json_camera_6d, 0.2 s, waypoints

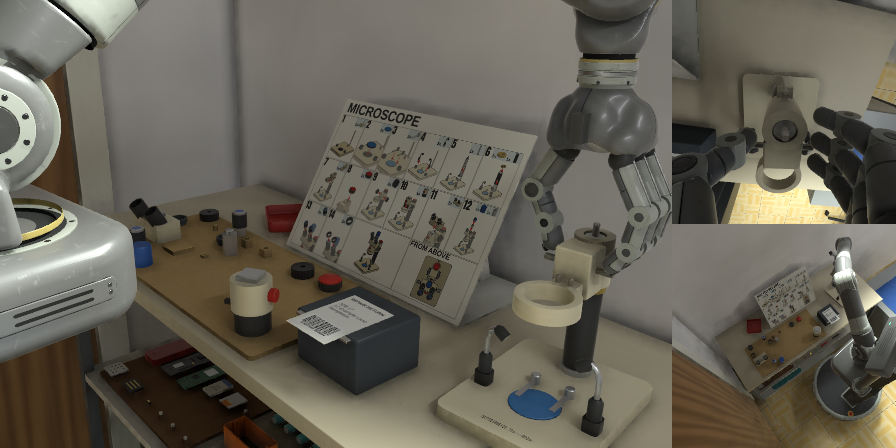R 290 19 778, 1 96 29, 73 19 -65, 60, tips 0 -43 176, 30 40 178, 0 40 178, -30 40 178. Base. Camera 473, 1 -94 -34
{"arm": {"position": [0.290, 0.019, 0.778], "rotation": [0.681, -0.217, 0.699, 0.732, 0.195, -0.653], "gripper": 0.060, "thumb": [0.000, -0.043, 0.176], "index": [0.030, 0.040, 0.178], "middle": [0.000, 0.040, 0.178], "ring": [-0.030, 0.040, 0.178]}, "base": [0.000, 0.000, 0.000]}

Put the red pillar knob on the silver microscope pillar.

{"arm": {"position": [0.291, -0.007, 0.769], "rotation": [0.682, -0.217, 0.699, 0.732, 0.195, -0.653], "gripper": 0.061, "thumb": [0.000, -0.043, 0.176], "index": [0.030, 0.040, 0.178], "middle": [0.000, 0.042, 0.178], "ring": [-0.030, 0.041, 0.178]}, "base": [0.000, 0.000, 0.000]}
